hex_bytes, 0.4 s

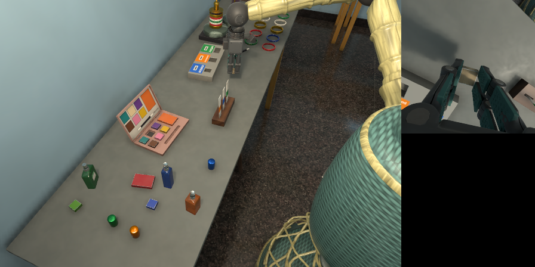R 138 713 1037, 1 100 1, -4 1 -100, 27. Camera 795, 0 74 67, 100 0 0

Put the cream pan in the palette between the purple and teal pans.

4DBB5B7FD80880390ECC5
